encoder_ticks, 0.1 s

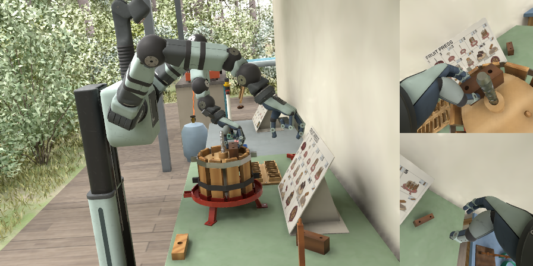R joints 150 36 17 88 43 -13 -26, 579 -399 374, 0 -1 -100, 93 -35 0, 57, tips 13 4 104, 20 74 105, 5 74 105, -8 34 55. L joints 131 5 52 127 38 26 30, 427 -38 249, -1 -37 -93, -100 3 -1, 29, tips 13 -15 105, 20 -57 106, 6 -57 105, -9 -36 47. Torso joints 755. Base. Camera 427 -1552 686, -8 97 -24, 99 6 -10
3754,2453,2243,3048,2533,1897,1753,57,13,4,104,20,74,105,5,74,105,-8,34,55,3544,2109,2639,3493,2483,2349,2387,29,13,-15,105,20,-57,106,6,-57,105,-9,-36,47,755,0,0,2048

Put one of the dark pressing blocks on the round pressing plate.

3699,2460,2234,3057,2463,1937,1688,58,13,4,104,20,74,105,6,74,105,-9,34,55,3546,2110,2640,3492,2483,2345,2386,30,13,-15,104,20,-58,106,6,-58,105,-8,-35,47,755,0,0,2048
